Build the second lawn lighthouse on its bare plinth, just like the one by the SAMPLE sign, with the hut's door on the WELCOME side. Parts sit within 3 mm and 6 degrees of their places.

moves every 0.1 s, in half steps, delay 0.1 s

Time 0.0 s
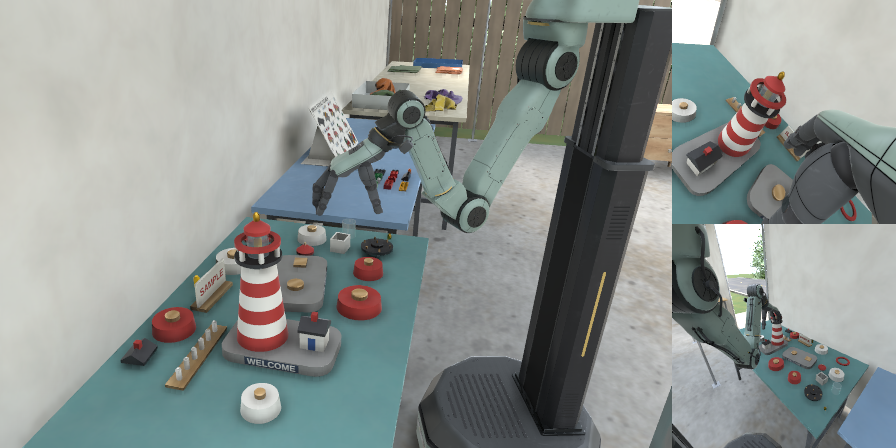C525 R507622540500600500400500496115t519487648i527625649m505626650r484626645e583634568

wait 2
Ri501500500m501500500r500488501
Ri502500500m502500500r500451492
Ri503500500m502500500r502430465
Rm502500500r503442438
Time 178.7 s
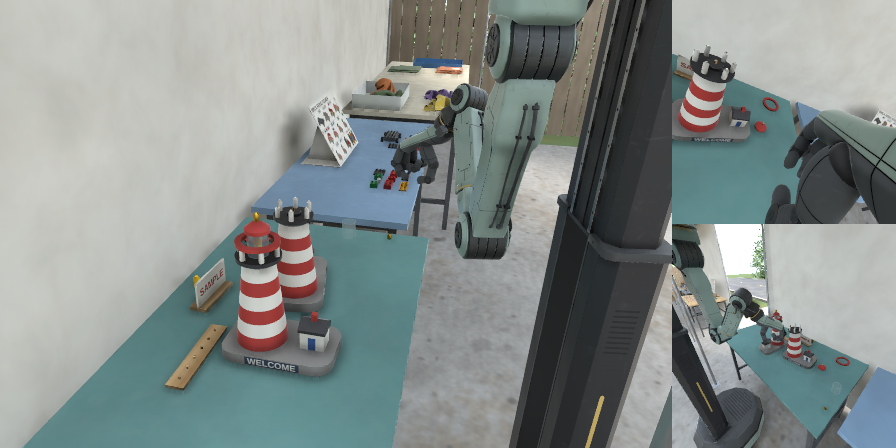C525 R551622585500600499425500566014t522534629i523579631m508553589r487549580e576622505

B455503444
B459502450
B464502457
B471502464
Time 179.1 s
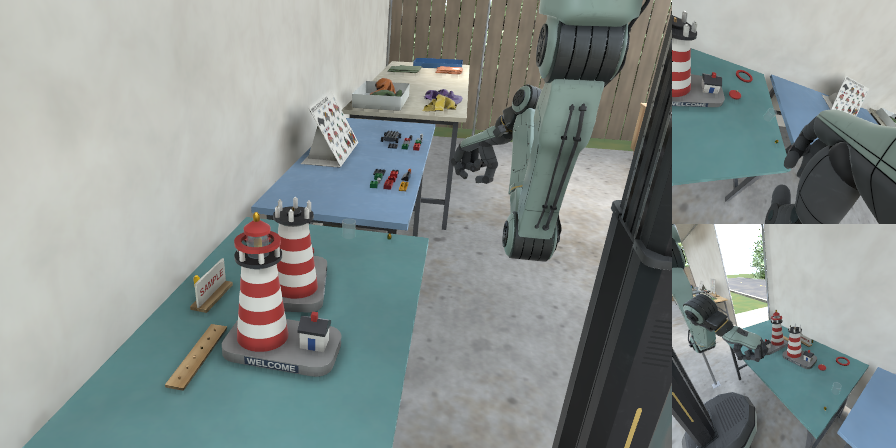C525 R594622588499600500439500579014t522534629i523579631m508553589r487549580e602622505

R494500499 B477501472
B484501482
B492501490
R494500499 B500501495
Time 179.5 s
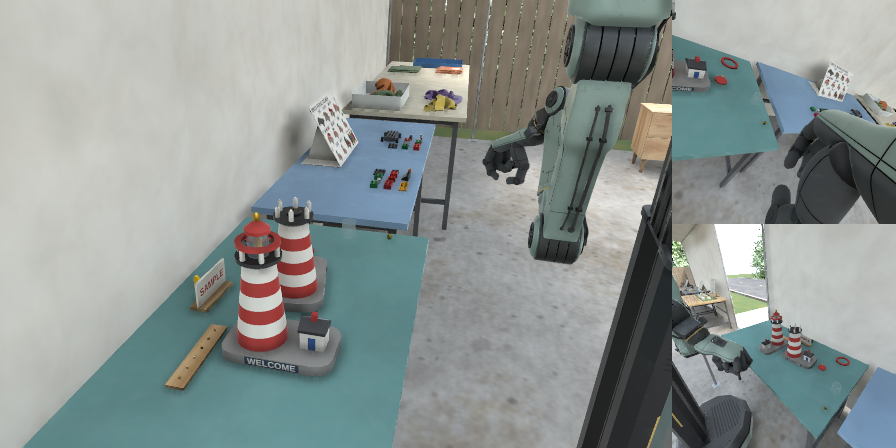C525 R612622586499600500445500583014t522534629i523579631m508553589r487549580e615622503

B510501494
R496500501 B520500487
B530500479
B538500475
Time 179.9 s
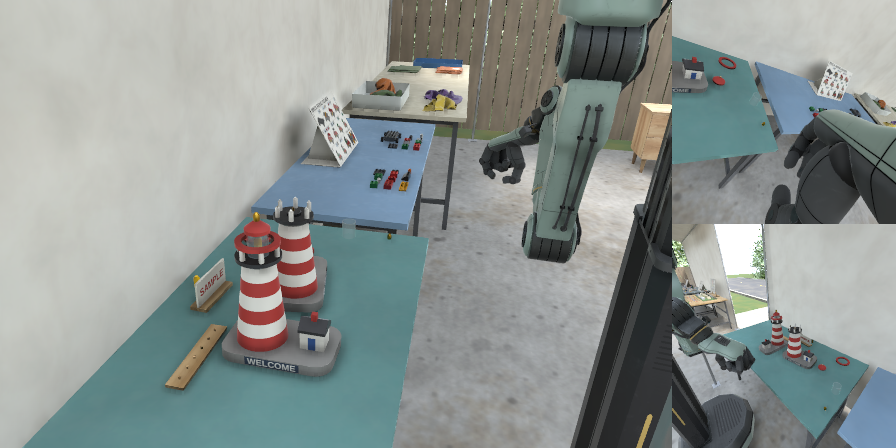C525 R609622588499600500446500584014t522534629i523579631m508553589r487549580e612622504

B546499471
R498500501 B551499467
B555498467
B558498466
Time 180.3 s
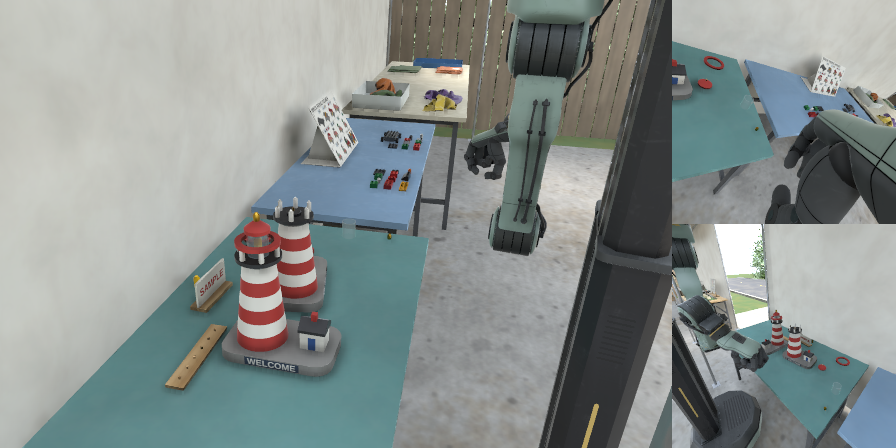C525 R598622597500600500453500588014t522534629i523579631m508553589r487549580e596622512

B558498467
B556498468
B553498470
B548498473
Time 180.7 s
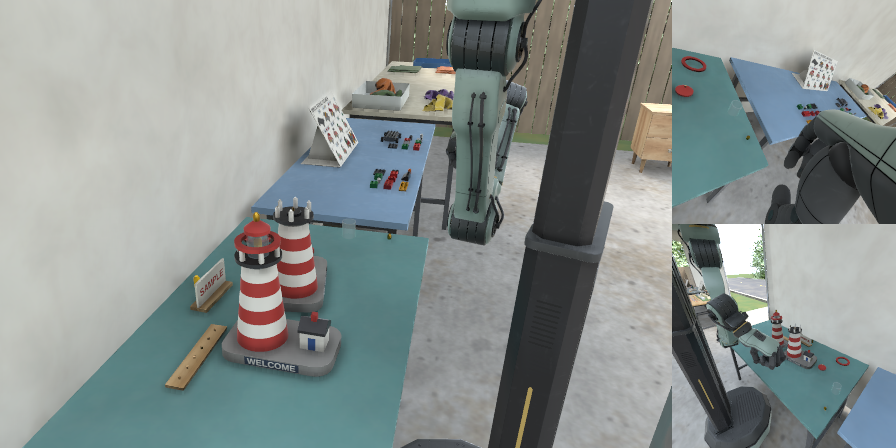C525 R587622609500600500462500593014t522534629i523579631m508553589r487549580e577622525

B541498478
B533499483
R502500499 B523499489
B513499493
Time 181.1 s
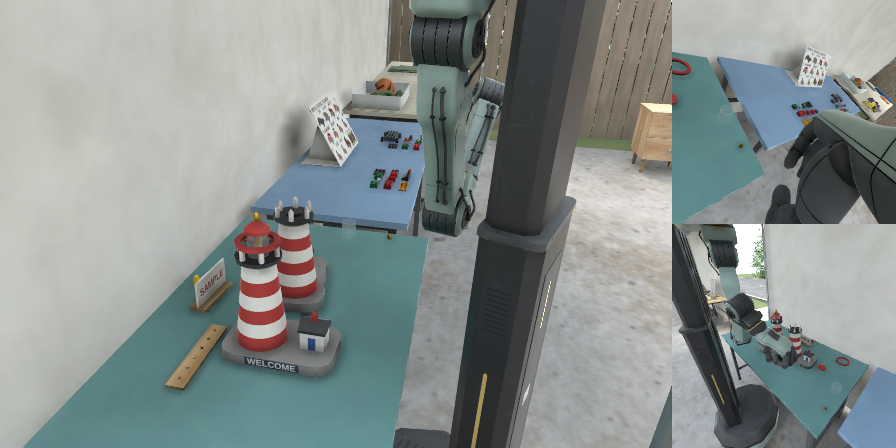C525 R580622617500600500468500595014t522534629i523579631m508553589r487549580e563622535

hold
hold
hold
hold
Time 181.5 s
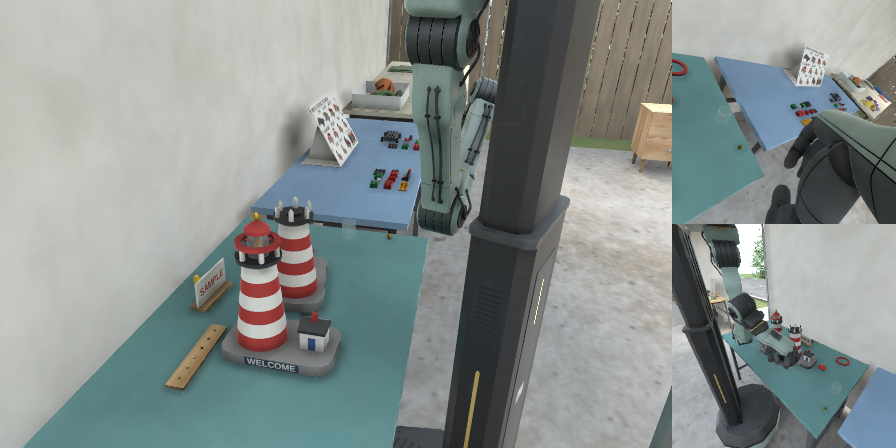C525 R579622618500600500469500595014t522534629i523579631m508553589r487549580e561622537

hold
R475504508500498500500 B500500500
R449508514500494500500
R423518520500490500500
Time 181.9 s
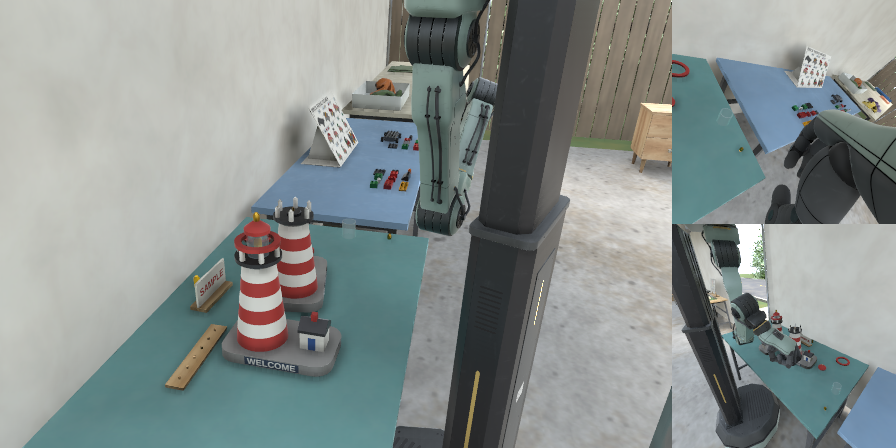C525 R577622619500600500468500595014t522534629i523579631m508553589r487549580e560622536

R408530524500488500500
R402538527500488500500
R402540527501488502500
R404540525501488502500
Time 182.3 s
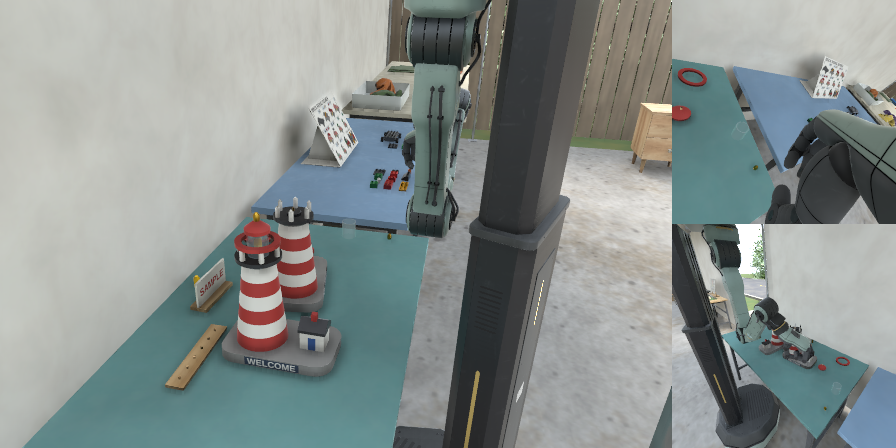C525 R556629625500600499460501591014t522534629i523579631m508553589r487549580e554623534

R404540525501488502500
R402540527503490500500
R402542527503490500500
R404542525501488502500
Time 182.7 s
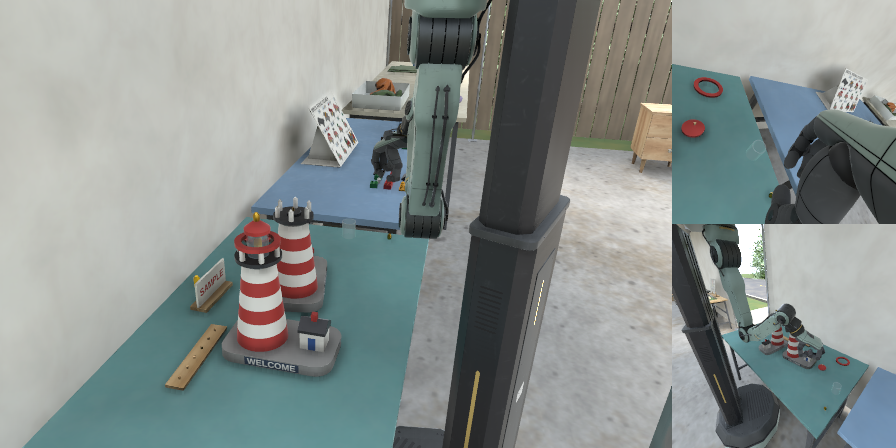C525 R534638630501600499452501588014t522534629i523579631m508553589r487549580e549624533

R405540527501488502500
R405540527501488502500
R404542528503488503500
R404542528503490503500
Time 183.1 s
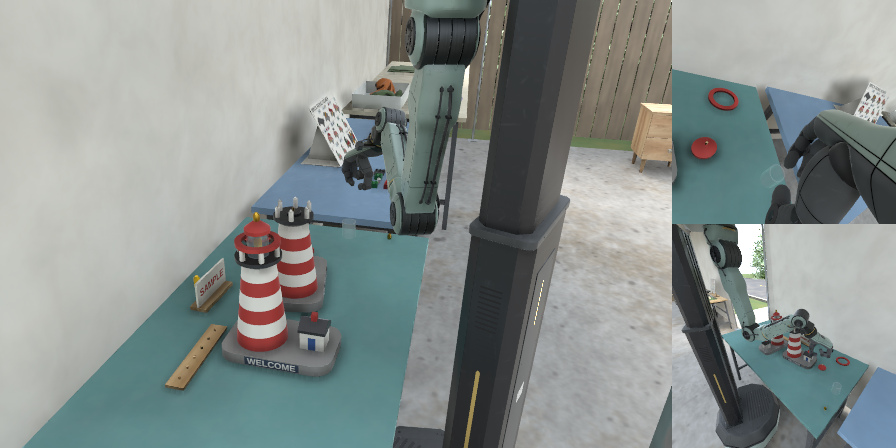C525 R513647636501600499444501583014t522534629i523579631m508553589r487549580e545623536

R405542527501490502500
R404542525501488502500
R404542525501488502500
R405542527501490502500
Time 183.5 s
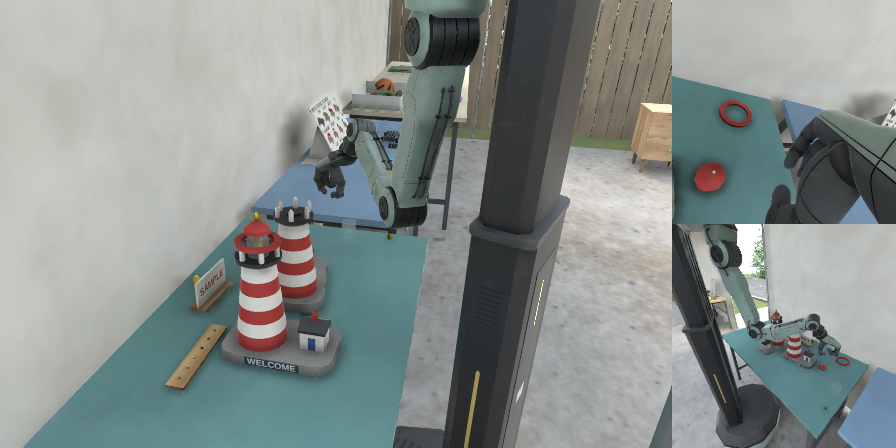C525 R492657642501600499437501577014t522534629i523579631m508553589r487549580e539622542

R404540528503490503500
R402540527503490503500
R404540525503492500500
R404540523503494500500
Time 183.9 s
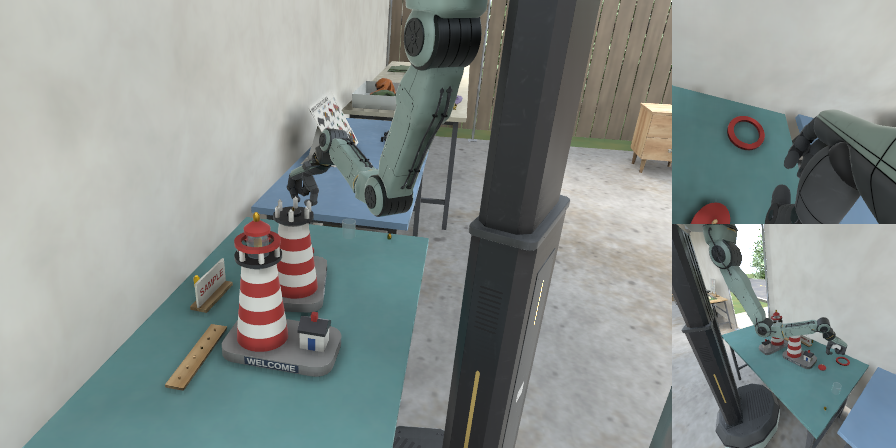C525 R470666648501600499431501572014t522534629i523579631m508553589r487549580e531618551

R403542518503494503500
R412542516503494503500
R421544514501496502500
R436546511501498502500
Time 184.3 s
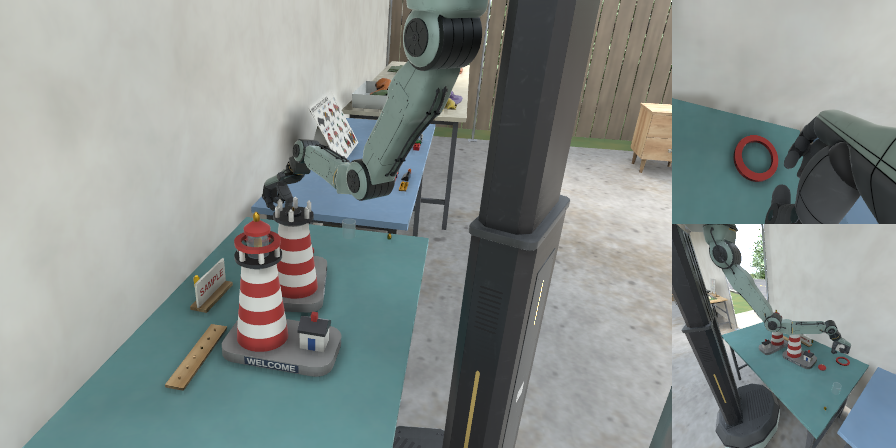C525 R450676652501600499428501569014t522534629i523579631m508553589r487549580e520611560

R455546509501498502500
R475534505
R493514504
hold
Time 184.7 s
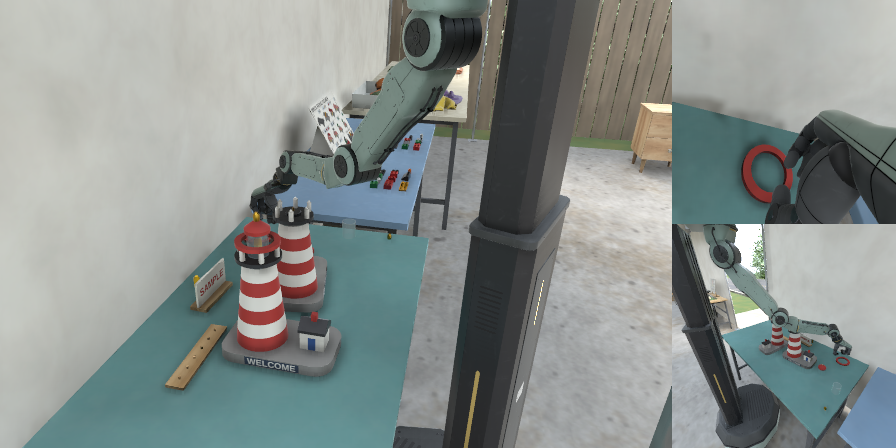C525 R442685653501600499427501568014t522534629i523579631m508553589r487549580e512604567

hold
hold
hold
hold
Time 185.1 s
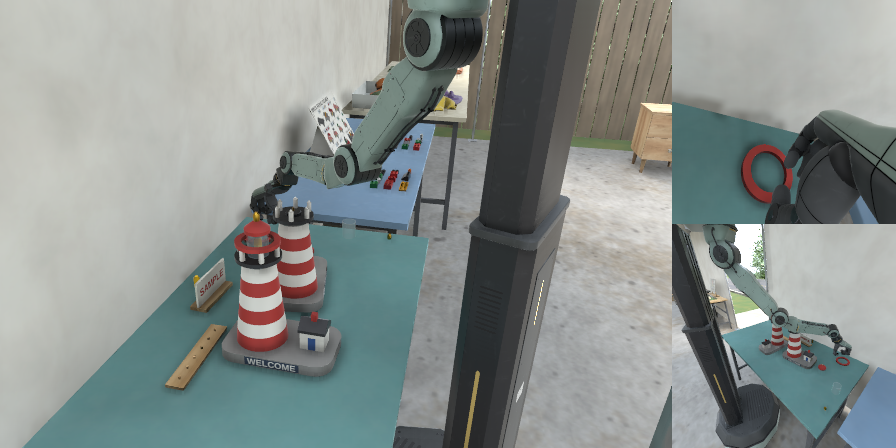C525 R442684653500600500427500568014t522534629i523579631m508553589r487549580e512604567

R500500503
hold
hold
hold
R500502500
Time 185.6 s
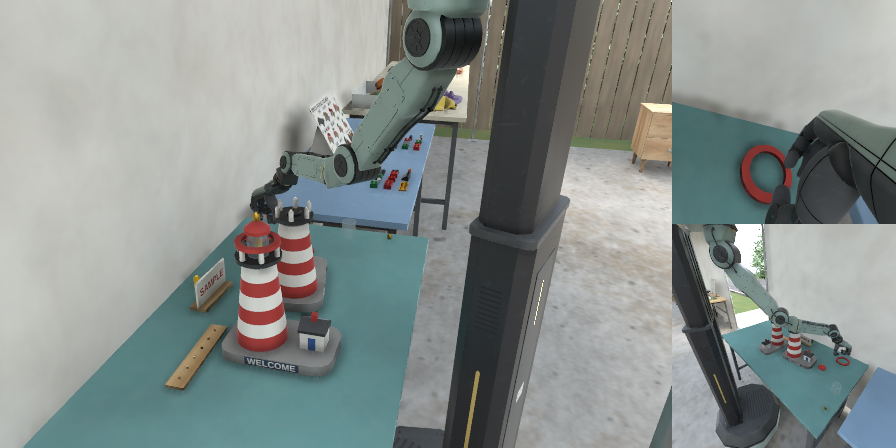C525 R442684654500600500427500568014t522534629i523579631m508553589r487549580e512603567

R502510499e502514499
R500526500e502530499
R500544500e500542500
R498548501e498544501
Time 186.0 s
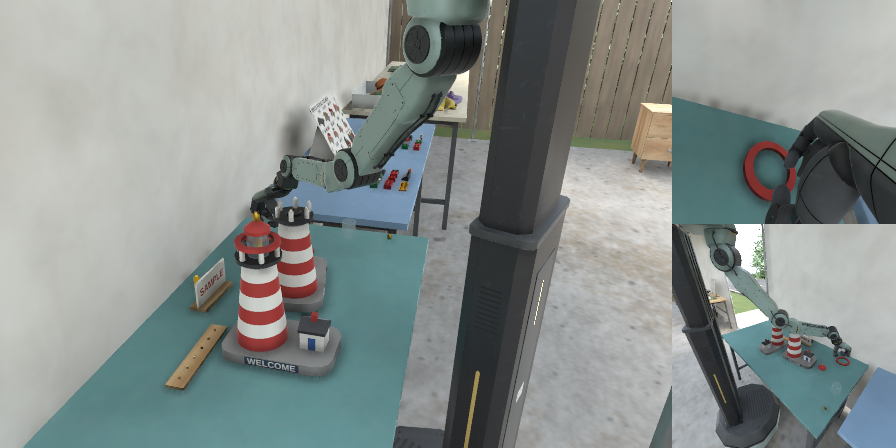C525 R442688653500600500427500568014t522534629i523579631m508553589r487549580e512606567

R500548500e500544500
R502542499e502544499
R502528499e502540496
hold
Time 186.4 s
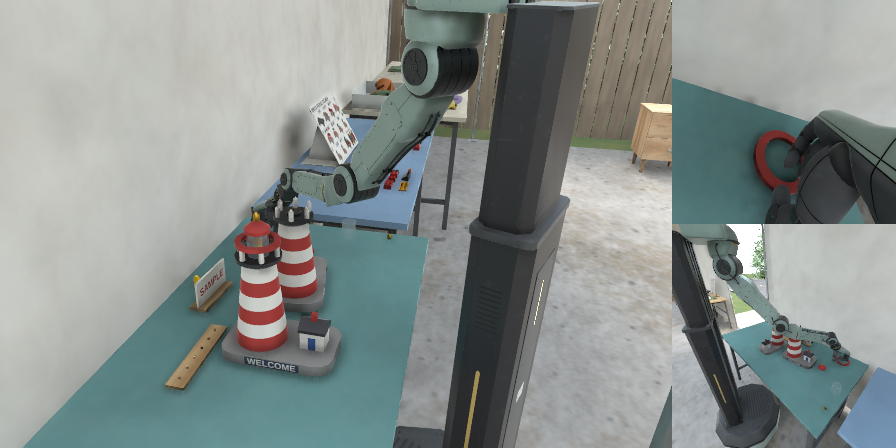C525 R442699653500600500427500568014t522534629i523579631m508553589r487549580e512616567

hold
hold
R500502500
hold
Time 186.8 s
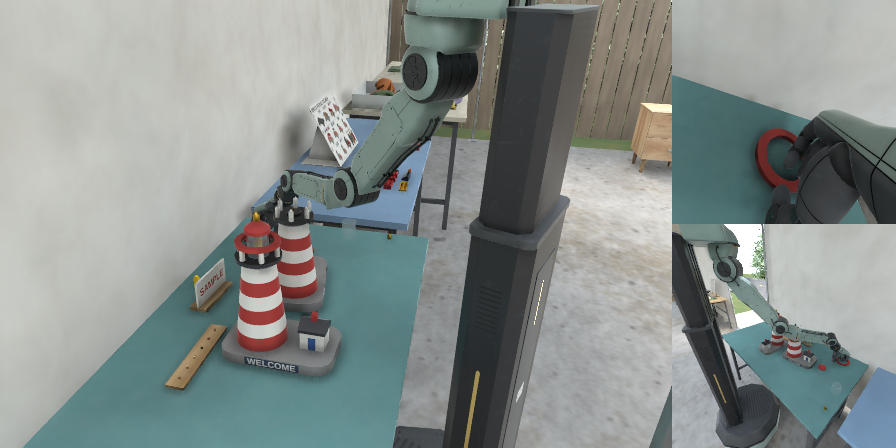C525 R442699653500600500427500568014t522534629i523579631m508553589r487549580e512618567

R500502500
R500512497
R502520496t500502500i500498500
R500516497t500505500i500495500
R500510500501500502500
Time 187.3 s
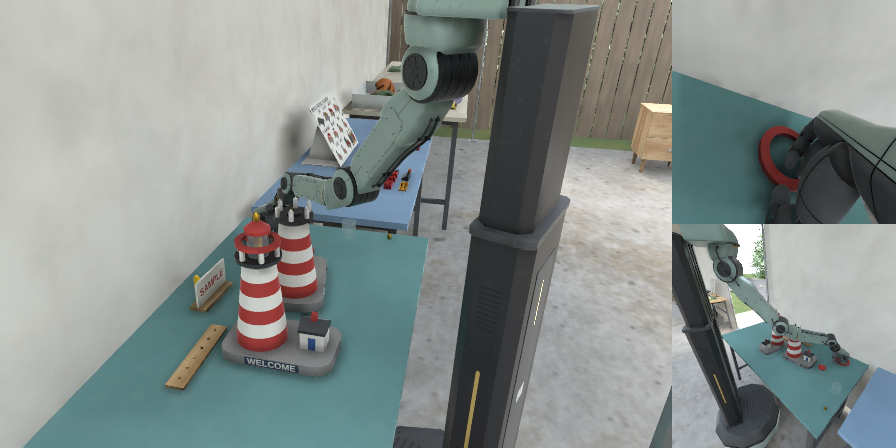C525 R442702653500600500427501568013t522534629i523579631m508553589r487549580e512618568

Ri500495500
Ri500495500
Rt500501500i500495500
Rt500502500i501495500
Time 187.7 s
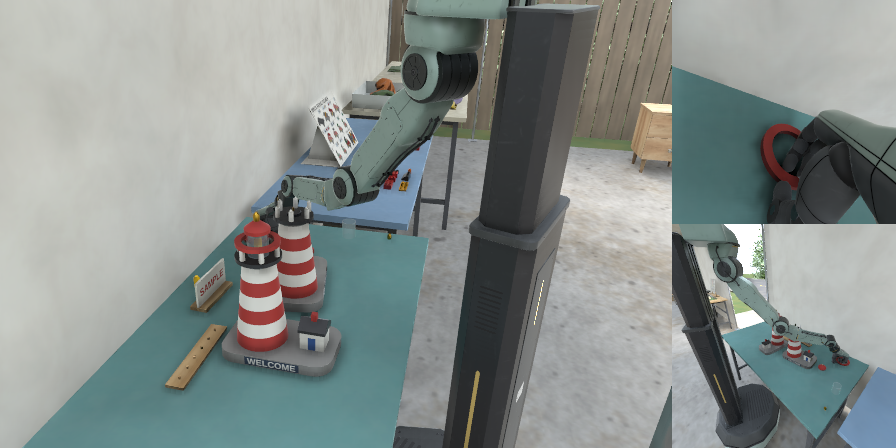C525 R442703653500600500427500568005t522539629i524573631m508553589r487549580e512618568

Rt500503500i500495500
Rt500504500i500497500
Rt500501498i500498498
Rt501504497i501496497m500500497r500500497
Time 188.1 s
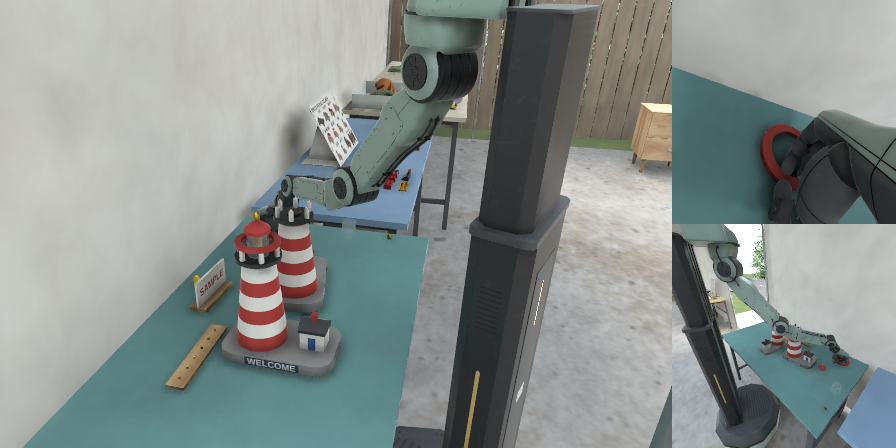C525 R442703653500600500427500568002t522540629i524569631m508553589r487549580e512618568

Rt501506496i501493495m500499496
Rr500500496
Rt501507498i502492497m500500496r500500497
Rm500500496r500500497
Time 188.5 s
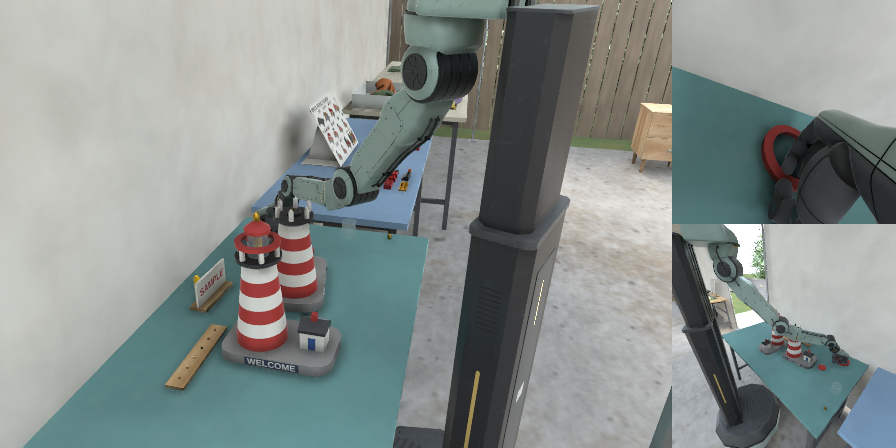C525 R442703653500600500427500568000t522541628i524568630m508552586r487549576e512618568

Rm500500496r500500497
Ri501493496m500500496r500500497
Rm500500496r500501497
Rm500500496r500501497
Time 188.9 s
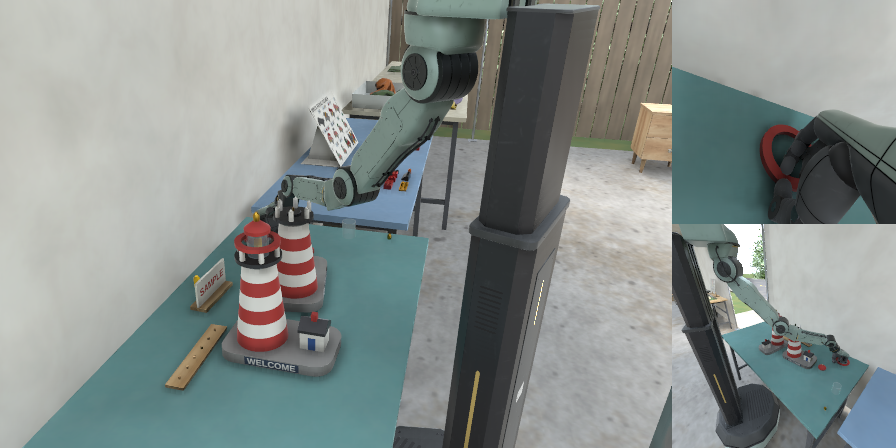C525 R442703653500600500427500568000t522541628i526568631m508552582r487549573e512618568

hold
Rm500501498r499501497
hold
R499502498
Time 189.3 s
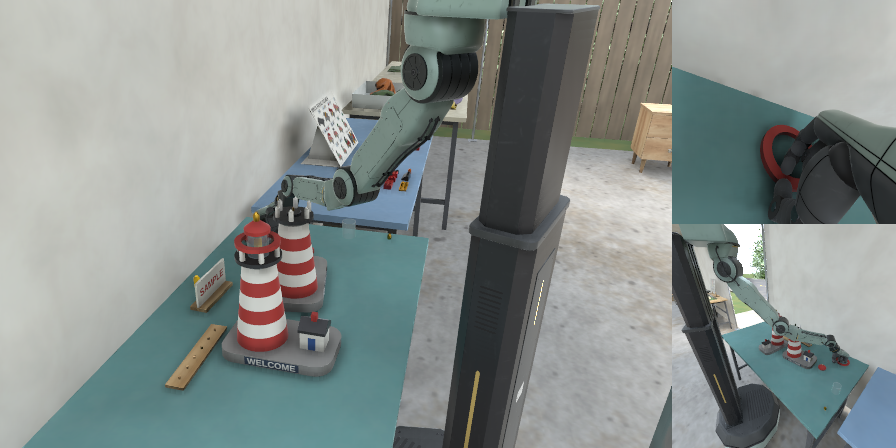C525 R442703653500600500427500568000t522541628i525568631m508552577r487550569e512618568

hold
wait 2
R502496499
R502484499e500484500
R500468500e498462504
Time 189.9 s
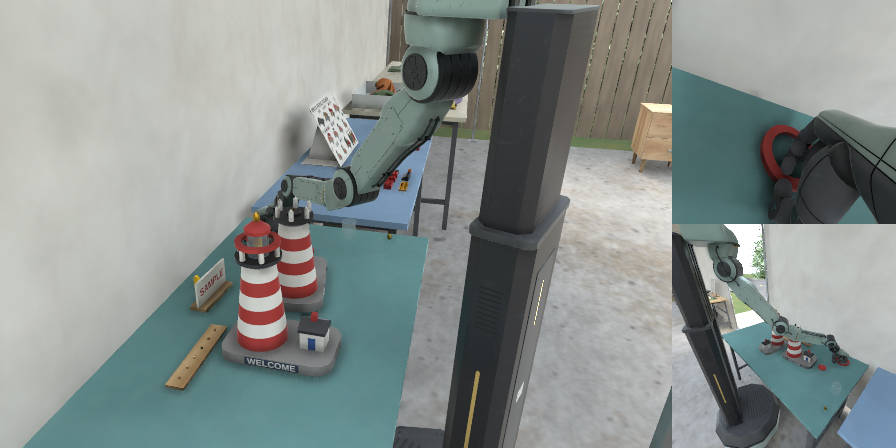C525 R442703653500600500427500568000t522541628i525568631m508553576r486551567e512618567

R498454501e500454503
R500446500e503460497
R500448500t501504498i500495497m500501499r500501500e503460497
R500456500t501503499i500496498e500458500
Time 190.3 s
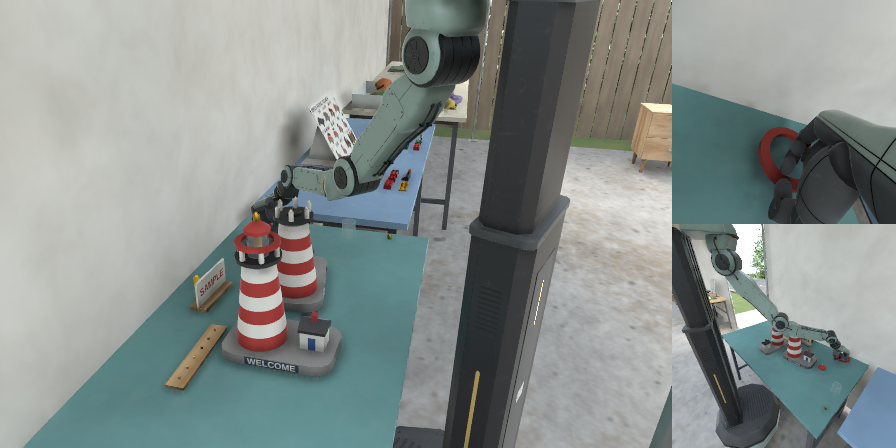C525 R442695653500600500427500568000t522541629i525568631m508553576r486551567e512610567

R500460500t500502499i500497498m500500501r500500501e498458501
R500458500m500499502e500458500
R500458500t501503499m500499502r500499502e498458501
R500464500m500500502e498456504
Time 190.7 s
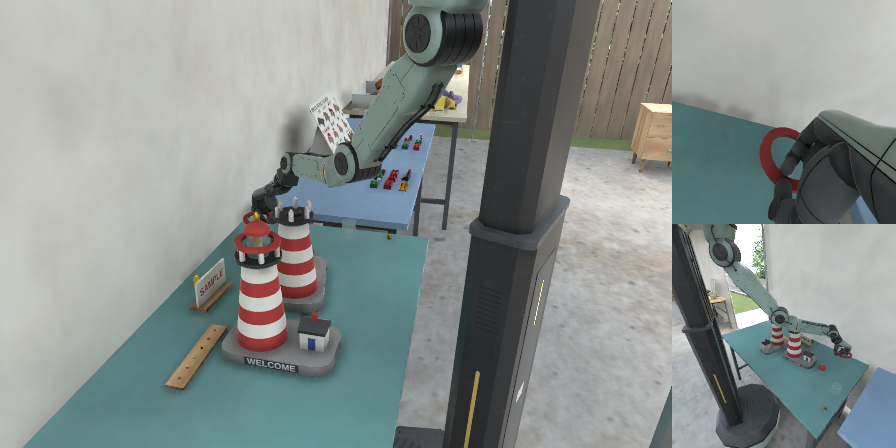C525 R442685653500600500427500568001t522541629i524567631m508554576r486551568e512601567

R500476500e497458505
R500490500
hold
hold
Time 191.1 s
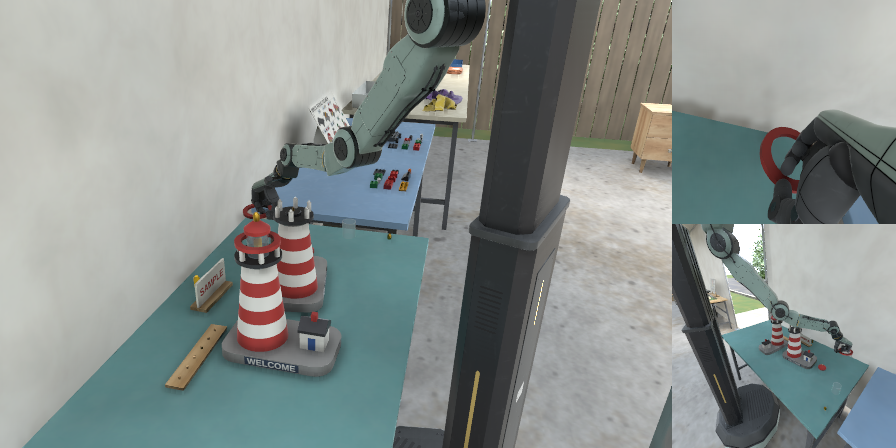C525 R442678653500600500427500568001t523540629i525567631m508554579r486550569e512593568

hold
hold
R504474489500496500500
R508448478500492500500
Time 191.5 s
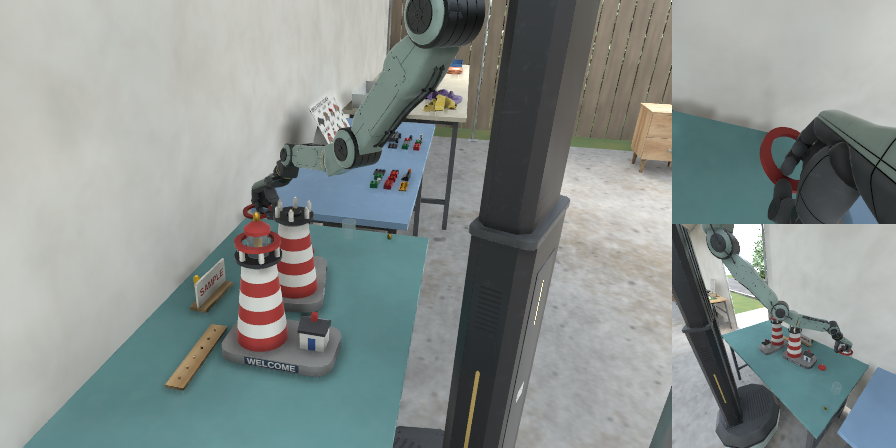C525 R442678653500600500427500568001t523540629i525567631m508554579r486550569e512593567

R513440466500488500500
R517440455499484498500t501504498i501496497m500500499
R520442449499484498500t501505498i501495497r500501499
R525444443497482500500m500500498
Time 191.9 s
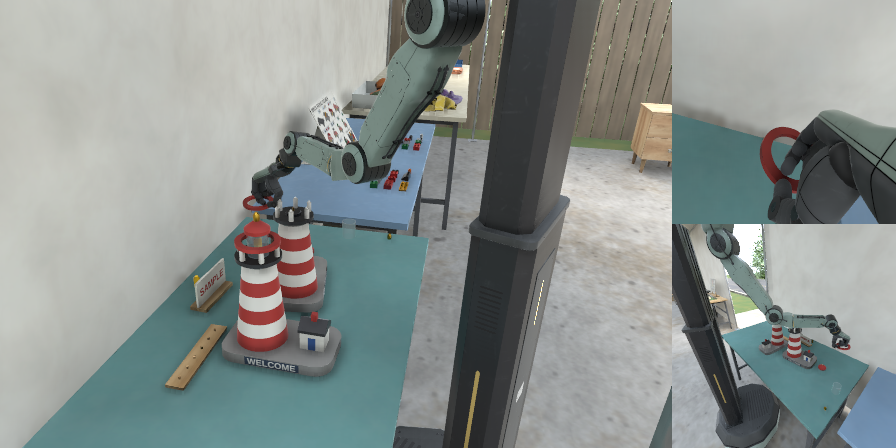C525 R444666646500600501421499562001t523541629i525567631m508554578r486551570e518601559

R530444433497480500500t501507497i501494497r500501498
R538442427499482498500i501493497
R543440420497482500500
R544438419497482500500t501508496i502492496m500501499
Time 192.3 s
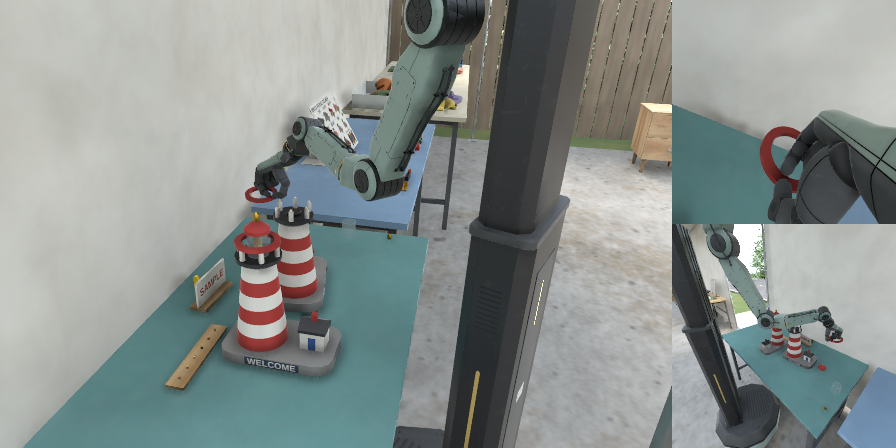C525 R451653632500600501414499551001t523541629i525567631m508554577r486552568e525608548

R543436420497484500500
R540436420497484500500
R539438418499482498500
R540444414497480497500
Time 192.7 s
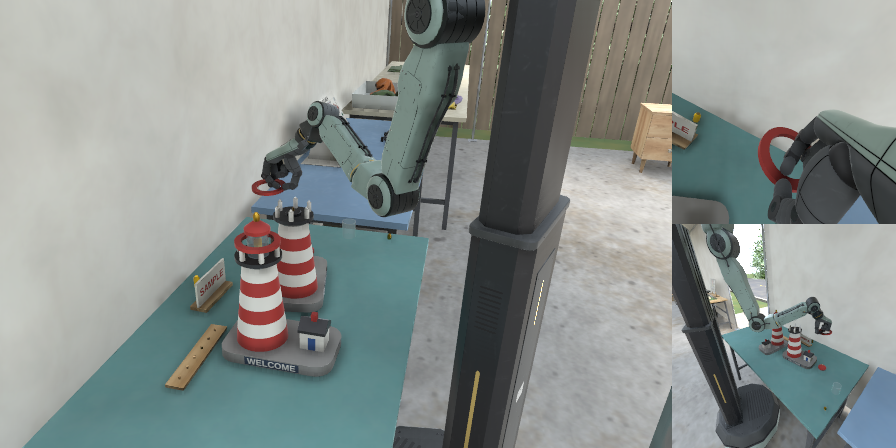C525 R460639614499600501408498539001t523541629i525567631m508555576r486552567e533612537

R542452410496478498500
R547464406496476498500
R548474405497476500500
R550484404497476500500
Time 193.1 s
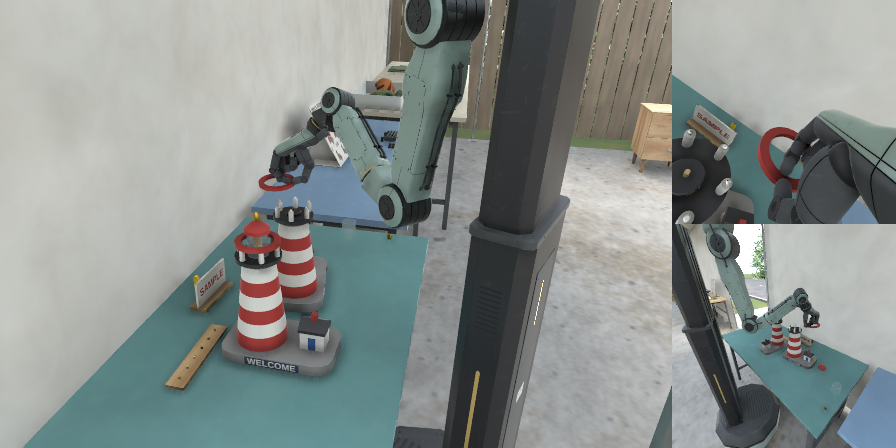C525 R470628594499600501403499524001t523541629i526567631m508555576r486552567e539615528

R551492402496476498500
R544508419497480497500
R531524443499484498500
R516524469
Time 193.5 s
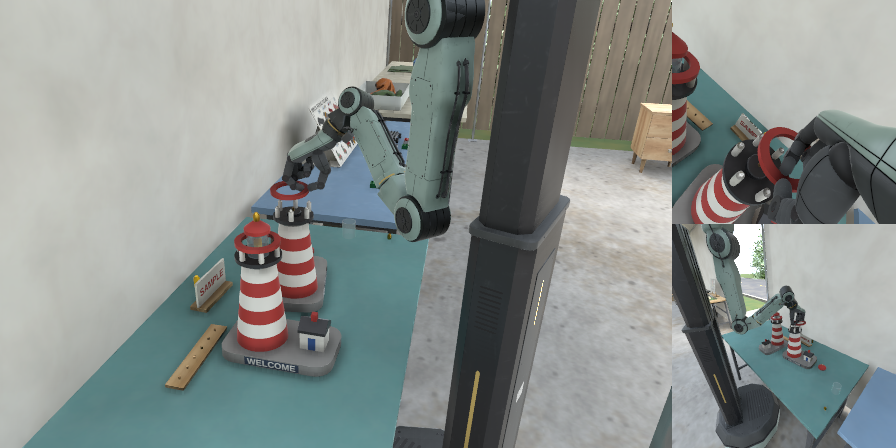C525 R479626576499600501400499510001t523541629i526567631m508555576r486552567e547616514

R505510491
R500502500
hold
hold
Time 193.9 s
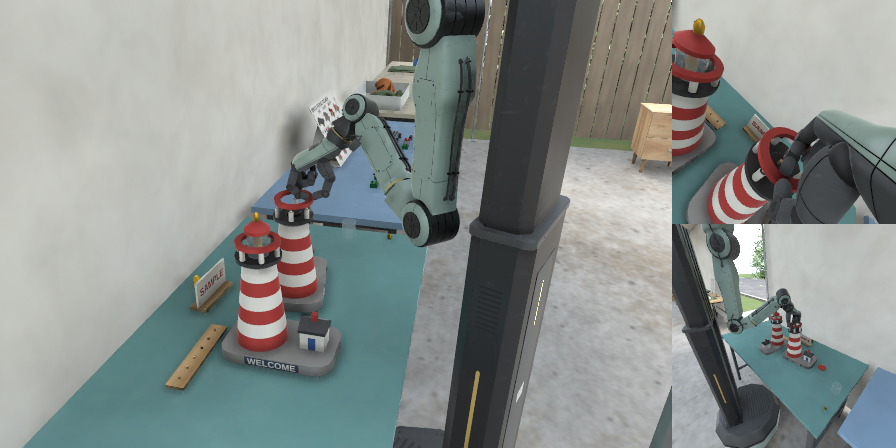C525 R482630570499600500400499504001t523541629i526567631m508555576r486552567e549616509

R500504500493500501500
R498508501483498504500
R497508503485498504500
R498506501
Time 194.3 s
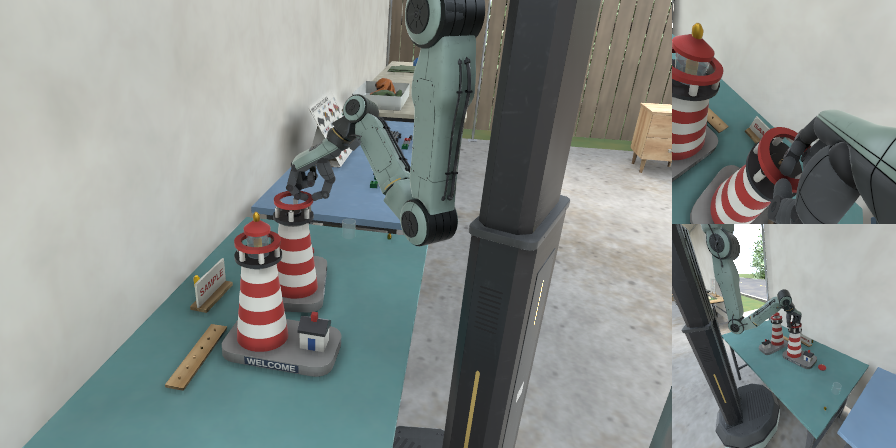C525 R482631570498600494400498504001t523541629i526567631m508555576r486552567e548616511

R500508500
R500512497
R499510498
R500506500
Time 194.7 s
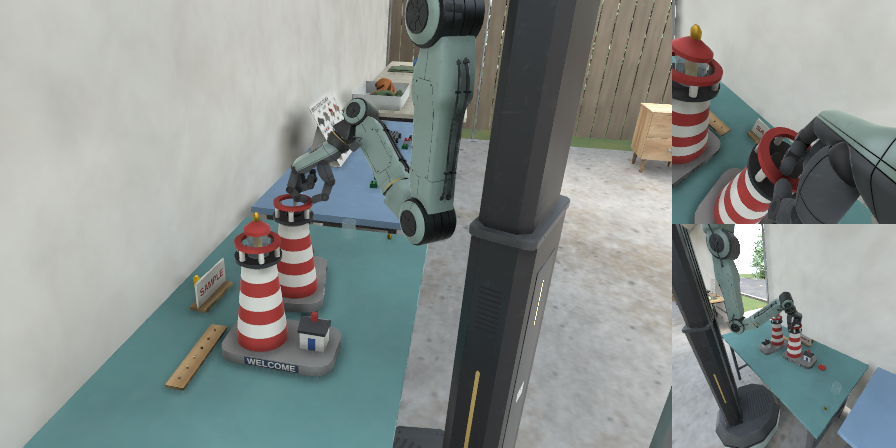C525 R482633570497600492400498504001t523541629i526567631m508555576r486552567e548616511

hold
hold
R500500500t501507497i501493496
Rt500503499i500497498
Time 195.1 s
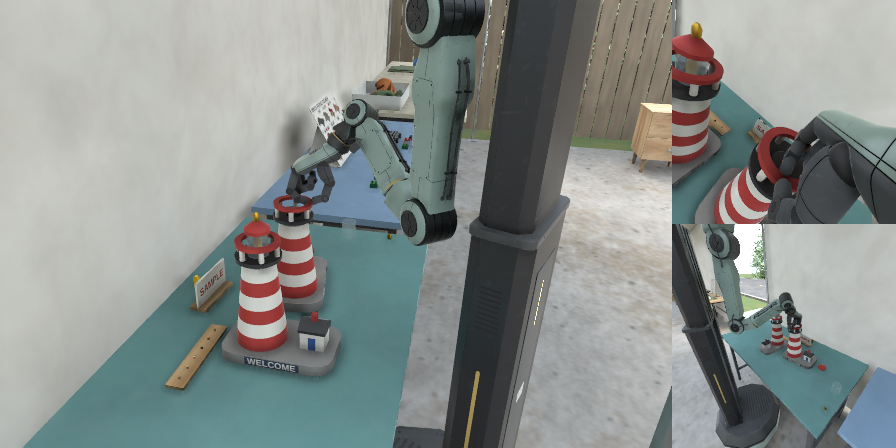C525 R482633570497600492400498504001t523541629i526567631m508555576r486552567e548616511

Rt500499500i500501500
hold
Ri500501500
Rt500498500i500502500
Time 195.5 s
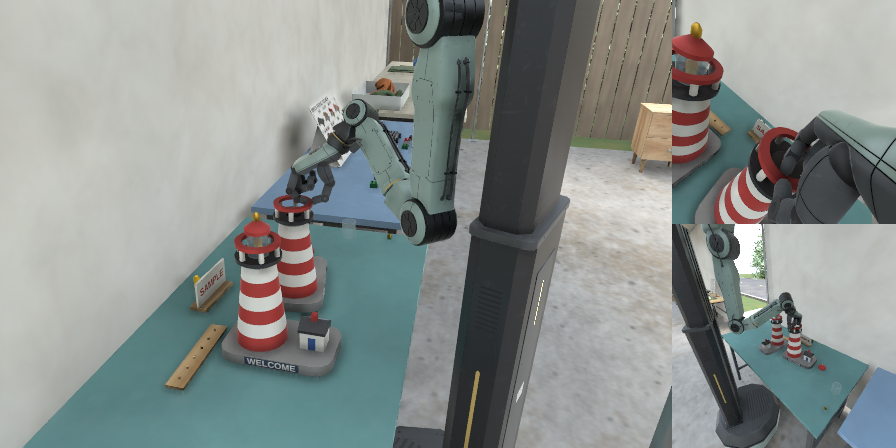C525 R482633570497600492400498504002t523541629i525568631m508555576r486552567e548616511

Rt500497500i500502500
R500498500t500494500i499508500m500499505r500498504
R500488500t500493501i498509500m500499507r501497507
R500474500t500497500m500500507r501497508
R500458500m500500507r500499507
